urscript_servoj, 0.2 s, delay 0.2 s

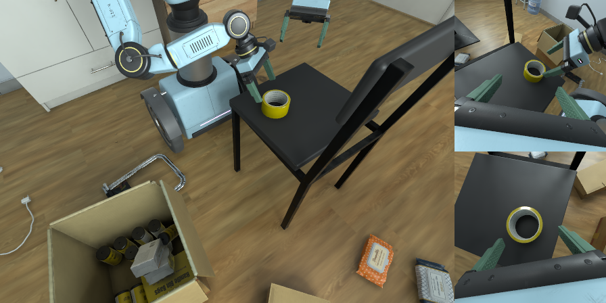R joints 41 12 -64 102 -155 85 40, 442 38 560, 42 24 -87, 49 -87 0, 110. L joints 114 67 -147 125 -128 5 26, 408 205 646, 45 -64 -62, -82 -58 0, 110. Torso joints 10. Camera 892 -386 1059, -50 29 -81, 56 83 -5
servoj([0.7209, 0.2115, -1.1223, 1.7786, -2.7050, 1.4785, 0.6950]) # right
rq_move(0) # right
servoj([1.9980, 1.1691, -2.5724, 2.1866, -2.2300, 0.0883, 0.4585]) # left
rq_move(0) # left
set_torso([0.010])

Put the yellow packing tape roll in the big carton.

servoj([0.7270, 0.1786, -1.1487, 1.7376, -2.7187, 1.4452, 0.7016]) # right
servoj([2.0048, 1.1678, -2.5781, 2.1879, -2.2271, 0.0864, 0.4579]) # left
